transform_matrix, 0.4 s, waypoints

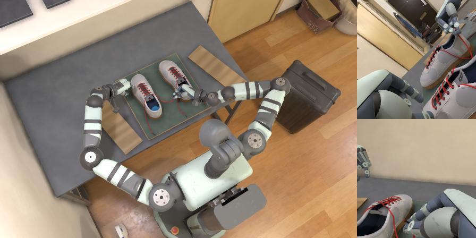R 468 -91 906, 21 75 -63, 98 -16 13, 0, tips 12 36 105, 14 43 105, 5 38 54, -8 36 48. L 586 88 932, 5 -29 -96, -26 92 -29, 9, tips 13 -24 104, 13 -54 106, 5 -37 63, -8 -34 56. Base. Camera -30 280 2260, 27 -23 -94, -51 -86 6
right matrix: 0.006 0.978 0.209 0.468 0.641 -0.164 0.750 -0.091 0.768 0.129 -0.628 0.906; gripper: 0.000; thumb: 0.012 0.036 0.105; index: 0.014 0.043 0.105; middle: 0.005 0.038 0.054; ring: -0.008 0.036 0.048
left matrix: -0.965 -0.259 0.046 0.586 -0.261 0.921 -0.289 0.088 0.032 -0.291 -0.956 0.932; gripper: 0.009; thumb: 0.013 -0.024 0.104; index: 0.013 -0.054 0.106; middle: 0.005 -0.037 0.063; ring: -0.008 -0.034 0.056
base: 0.000 0.000 0.000

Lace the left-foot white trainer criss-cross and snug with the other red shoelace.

right matrix: -0.099 0.989 0.111 0.438 0.813 0.016 0.582 -0.062 0.573 0.147 -0.806 0.866; thumb: 0.014 0.046 0.102; index: 0.016 0.033 0.102; ring: -0.008 0.034 0.049
left matrix: -0.965 -0.259 0.046 0.586 -0.261 0.921 -0.290 0.089 0.033 -0.292 -0.956 0.932; gripper: 0.008; index: 0.013 -0.054 0.105; middle: 0.005 -0.036 0.062
base: 0.000 -0.001 -0.001
